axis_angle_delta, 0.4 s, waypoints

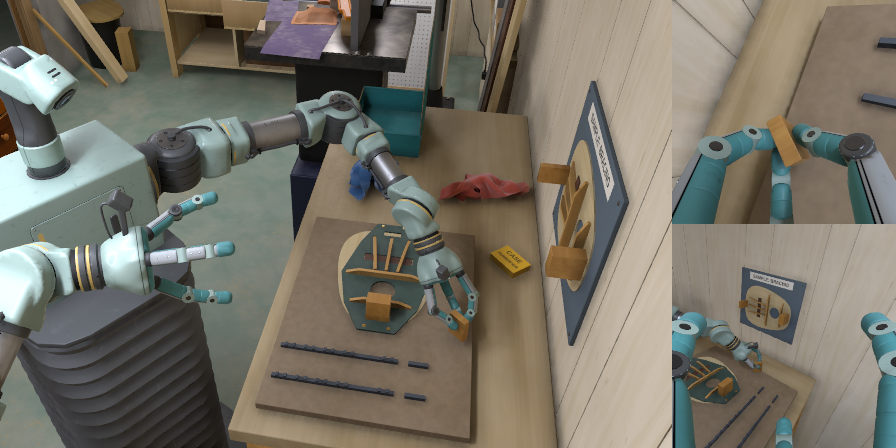R 409 69 460, 46 88 -7, 82 -46 -33, 142, tips 0 -82 147, 71 41 147, -71 41 147. L 555 498 84, 68 -14 -72, -20 -98 0, 12, tips 0 17 147, 10 -9 144, -9 -9 144. Base. Camera 962 -255 1033, -54 54 -65, 71 71 0

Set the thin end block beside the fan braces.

right position: -0.1 0.0 0.0
left position: -9.8 4.9 1.2; rotation: -0.06 0.14 0.99 13.5; gripper: 0.0; thumb: 0.0 -1.1 -0.5; index: -0.6 0.6 -0.4; middle: 0.7 0.7 -0.5
